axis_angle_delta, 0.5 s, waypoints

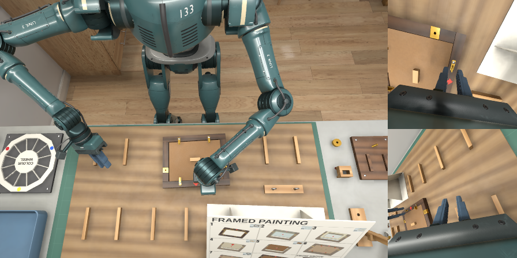R 471 -257 105, 52 31 -80, -13 -89 -43, 20. L 525 114 60, 0 0 -100, 100 5 0, 20. Base. Camera 642 111 923, -35 -5 -94, -1 100 -5

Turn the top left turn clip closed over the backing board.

right position: 0.0 0.0 0.0
left position: 0.0 0.1 -1.4; gripper: 0.0
base: 0.0 0.0 0.0
